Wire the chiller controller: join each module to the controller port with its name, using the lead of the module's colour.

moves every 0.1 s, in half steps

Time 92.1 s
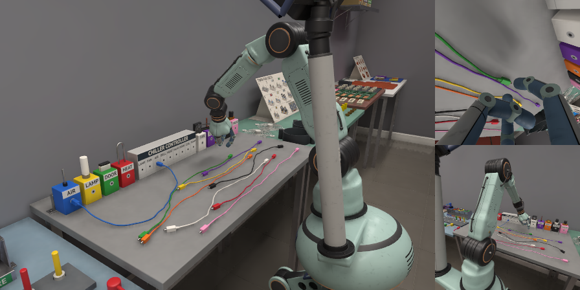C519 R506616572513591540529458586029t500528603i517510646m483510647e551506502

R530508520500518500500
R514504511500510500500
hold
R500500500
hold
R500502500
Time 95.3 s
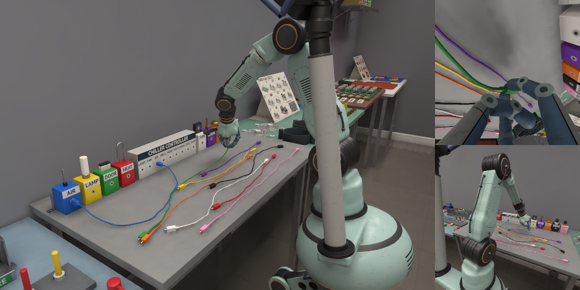C519 R512615572506590544512455589018t500528603i511502643m488502644e557503498

R465472478503462500500
R460484478503462500500
R454492479503464500500
R453498477503464500500
R454502479503462500500
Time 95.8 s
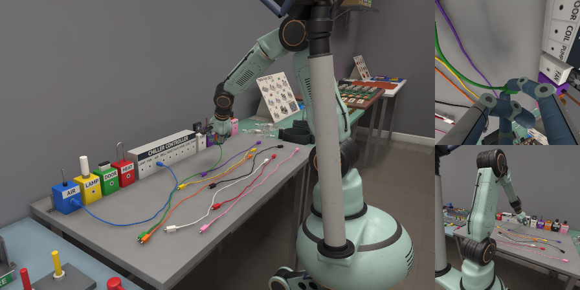C519 R500611566491588546481453586018t500528603i511502643m488502644e559501494

R454502479501462501500
R454502479501464501500
R454502479503462503500
R454502481503462503500
R454504484501464501500
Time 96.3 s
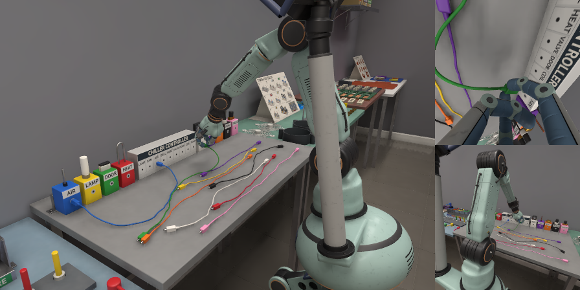C519 R488611560475587543455451575018t500528603i511502643m488502644e558501494

R453508486501464501500
R452514490503462503500
R453520494503462503500
R458530504501470501500
R462538511500478503500
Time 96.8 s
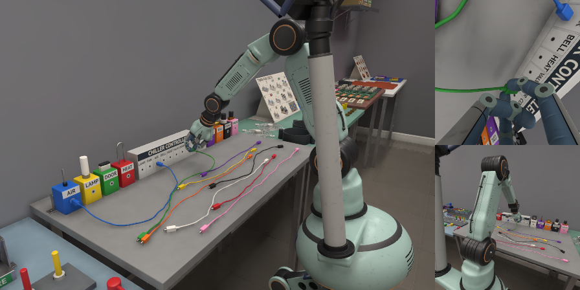C519 R475615558461586533434449555019t500528603i511502643m488502644e552505499

R472532512
R486518509501496501500
R496508502
hold
hold
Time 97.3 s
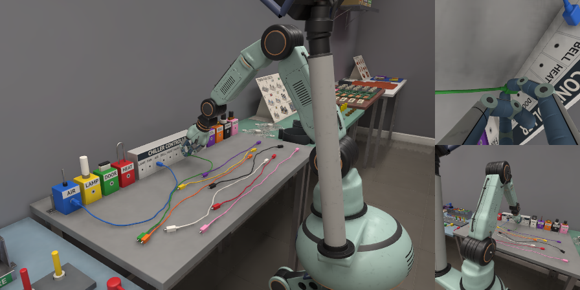C519 R470621560458585531431448550018t500528603i511502643m488502644e548508502

hold
hold
R503502511
R505504521500500503500
R505504524502500504500
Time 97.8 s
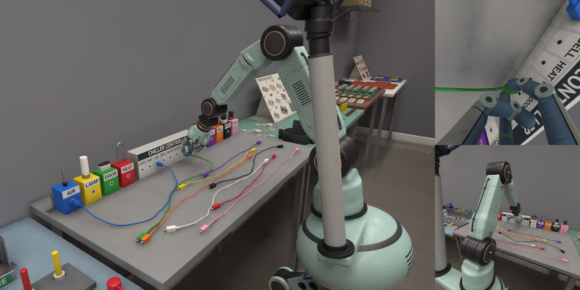C519 R471621562458585531431448550018t500528603i511502643m488502644e547508503

R504504525
R499502518501500501500
R493502510
R492500506
R493500504
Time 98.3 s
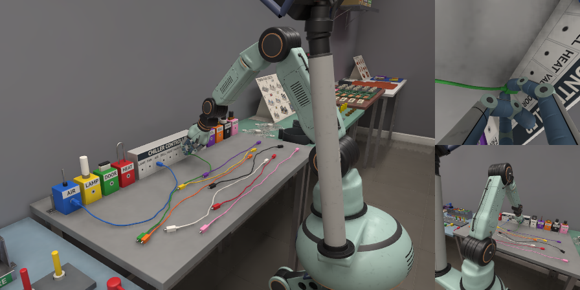C519 R470622566456584532432446549018t500528603i511502643m488502644e546510505

R493500504
R492500506
R489500506
R489500506
R493500504
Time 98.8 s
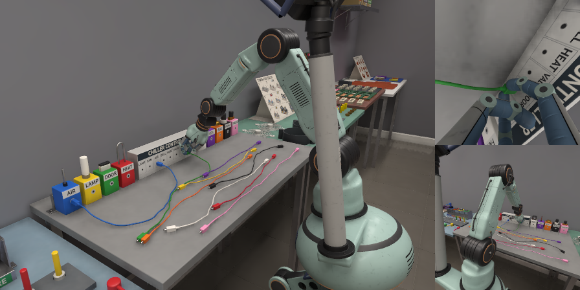C519 R468622567456584532432446549018t500528603i511500643m488500643e545511506

R497500503
R499500501
R500500500
hold
hold
Rt500500499i499503498m502503498
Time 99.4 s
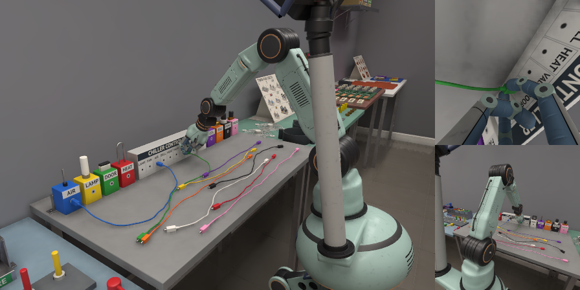C519 R468622567456584532432446549018t500528603i511501643m488500643e546510506

Ri508505499m492505499
Ri508505499
Ri508505498m492504498
Rt500500501i507505501m493505501
Ri501504504m499504503
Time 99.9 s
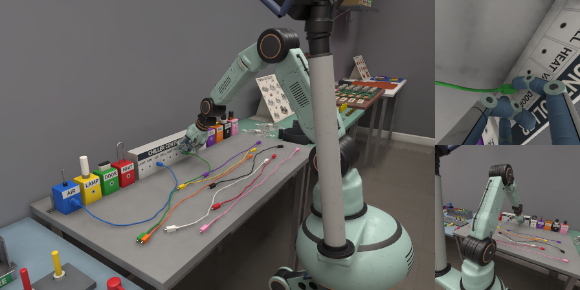C519 R468622567456584532432446549031t500528602i520506641m479506641e545510506

Rt500500499i496502503m504503503
Rt500500498i495501503m506501503
Ri497500502m504501502
hold
hold
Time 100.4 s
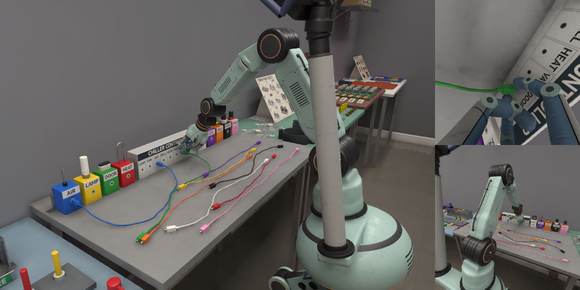C519 R468622567456584532432446549029t500528600i517509646m483510646e545510506

Rt500500501
R501500499t500500502
R510502495497500497500
R520504491494498495500
R524504489494496492500
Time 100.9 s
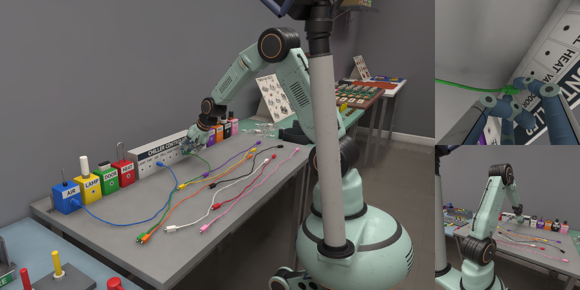C519 R471622566458586530430448550029t500528602i517509646m483510646e546510506

R521504490494498492500
R513502495496498493500
R504500498
R500500500500500500500
hold
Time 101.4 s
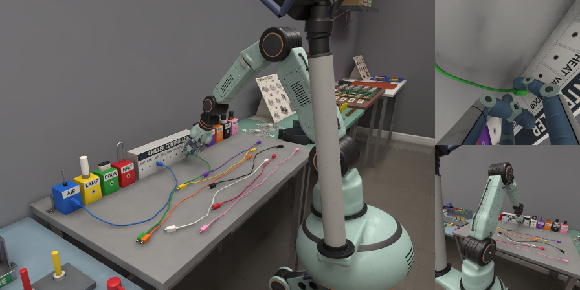C519 R474623565461588527427453550029t500528602i517509646m483510646e547509505

hold
Ri493497500m507496500
hold
hold
hold
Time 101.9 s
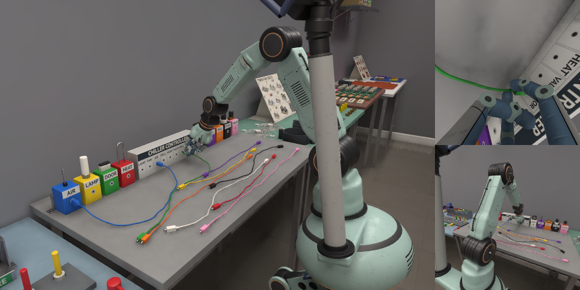C519 R473623565461588527428453550020t500528602i511506646m489506647e547509505

Ri499499500
hold
hold
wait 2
R494500503
R492500506t500500499
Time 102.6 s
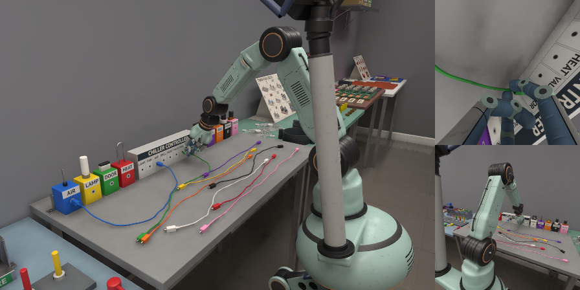C519 R473623565461588527428453550019t500528602i510506646m489506646e547510506

R490500507t500500498
R490500507
R492498506i499502501m501501501
Ri498504501m503504501
Rt500500501i497505501m504507502
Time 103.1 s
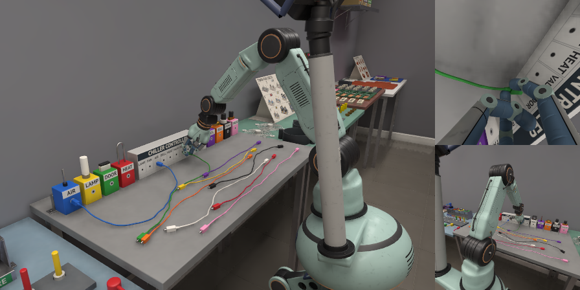C519 R471623566461588527428453550019t500528600i512506647m489502646e546510506

Rt500500502i495505499m505511501
Ri490498496m513503495
Ri485492491m518497490
hold
Rt500500498m517499491
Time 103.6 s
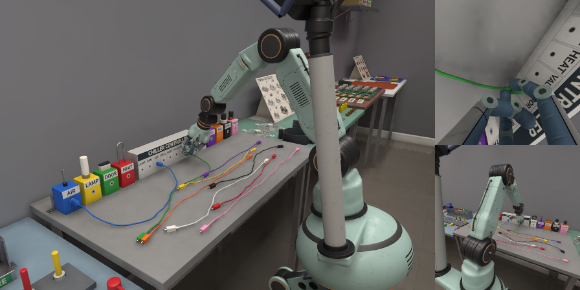C519 R471622566461588527428453550018t500528602i511505647m490501646e546510506

Ri485496492m516501492
hold
Rm516502493
hold
hold
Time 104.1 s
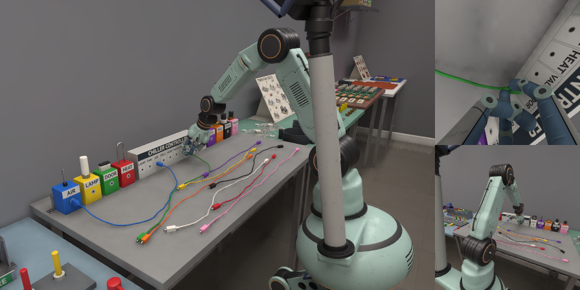C519 R471622566461588527428453550018t500528600i511505647m490501646e546510506

hold
R496498499
R493496499
R489498503
R485500507
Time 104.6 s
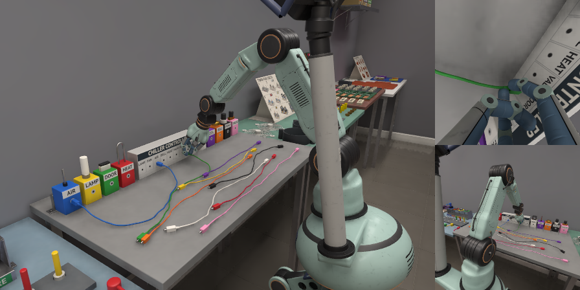C519 R470622566461588527428453550016t500528600i510503646m492497644e546511506

R481500512
R482500513
R485500510
Rt500500501i487502495
hold
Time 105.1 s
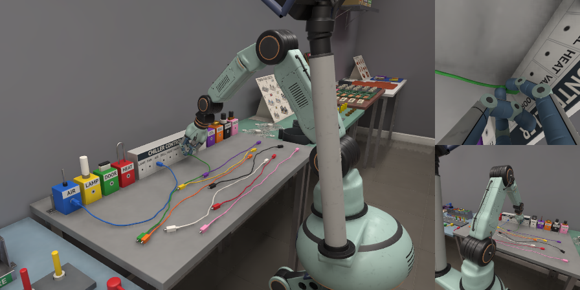C519 R469622567461588526427453550017t500528601i510499645m493491642e544512507

R489500509t500500502m512512498
hold
R489502512i487503495
R490504513
R486502515
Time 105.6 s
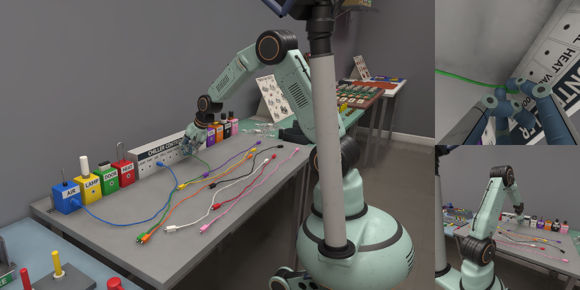C519 R469622567461588526427453550018t500528603i511499645m493491641e544512507

R482502516
R481504515
R481504515
Rt500500499
R485506513
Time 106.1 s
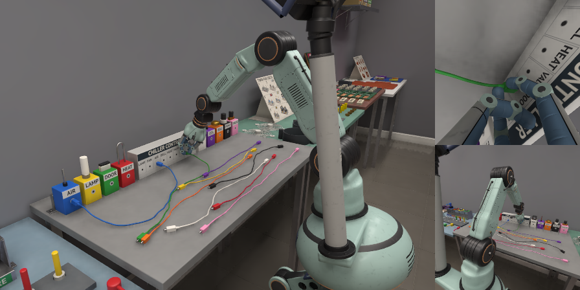C519 R467622568461588526427453550021t500528602i512499645m495487638e543513508

Rt500500501
Rt500500501
hold
R488510513
R488512516
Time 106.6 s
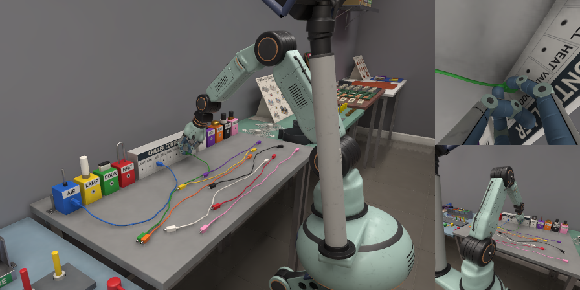C519 R467622569461588526427453550021t500528603i513500645m496486638e543513508

R488512516
hold
R496512507
R504512501
R511510497
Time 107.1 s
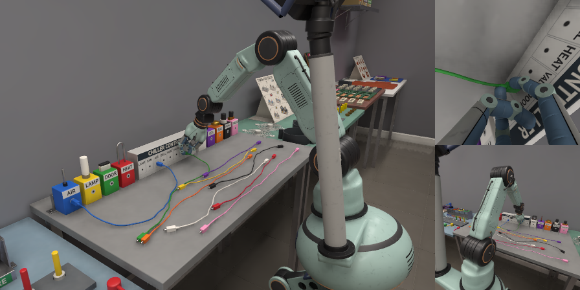C519 R468622568461588527427453550020t500529603i514505647m497491639e544512508

R515508495
R511506497i482494492m509509499
Ri482491490m509505497
Ri482488490m510503496
Rt500500498
Ri501499497m491505504
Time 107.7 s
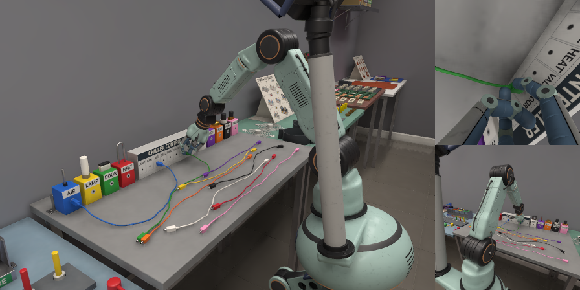C519 R470622567461588527428452550017t500528602i515509648m497497642e545511507

Ri507502498m489506502
Ri509504498m490505501
Ri508504498m491506500
Rt500500501i501501500m490508503
Ri496499501m495506504
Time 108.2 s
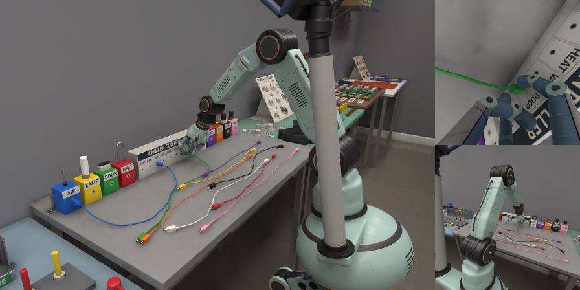C519 R470623567461588527428453550032t500529601i522512646m483506644e545511507

Ri494498501m498505503
Rt500500501i495498501
Rm502501500
Ri498499500
Ri497498499
Ri496498499
